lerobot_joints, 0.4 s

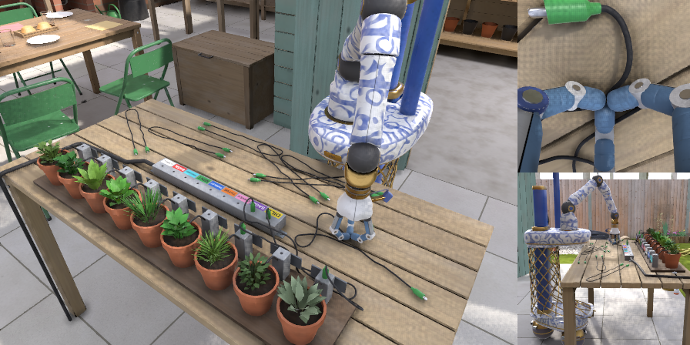R joints -32 44 -4 114 8 22 -2, 427 204 3, 1 1 -100, 91 41 1, 3, tips 0 -7 135, 11 6 130, -7 5 135. Torso joints 560. Base. Camera 1145 458 736, -64 -49 -58, -60 80 -1
{"j1.pos": -32.4, "j2.pos": 43.8, "j3.pos": -4.1, "j4.pos": 113.6, "j5.pos": 7.7, "j6.pos": 22.4, "j7.pos": -1.6, "grip.pos": 2, "thumb_x.pos": 0.0, "thumb_y.pos": -7.2, "thumb_z.pos": 134.7, "index_x.pos": 10.7, "index_y.pos": 6.0, "index_z.pos": 130.4, "middle_x.pos": -7.4, "middle_y.pos": 5.3, "middle_z.pos": 134.9, "t1.pos": 559.9, "forward.pos": 0.0, "left.pos": 0.0, "turn_left.pos": 0.0}

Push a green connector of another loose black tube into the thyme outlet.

{"j1.pos": -32.4, "j2.pos": 43.8, "j3.pos": -4.1, "j4.pos": 113.6, "j5.pos": 7.7, "j6.pos": 22.4, "j7.pos": -1.6, "grip.pos": 22, "thumb_x.pos": 0.0, "thumb_y.pos": -24.0, "thumb_z.pos": 132.6, "index_x.pos": 20.1, "index_y.pos": 11.4, "index_z.pos": 132.3, "middle_x.pos": -20.7, "middle_y.pos": 11.9, "middle_z.pos": 132.9, "t1.pos": 559.9, "forward.pos": 0.0, "left.pos": 0.0, "turn_left.pos": 0.0}
